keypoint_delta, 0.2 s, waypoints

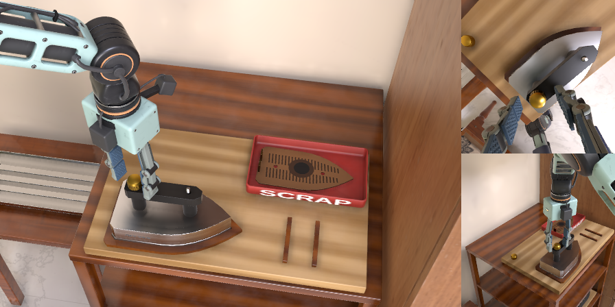R -154 843 610, 0 100 0, 82 0 -58, 55. Base. Camera 1751, 0 79 62, 100 -1 0

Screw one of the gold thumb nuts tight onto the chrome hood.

R500500500480500465520500535 B500500500
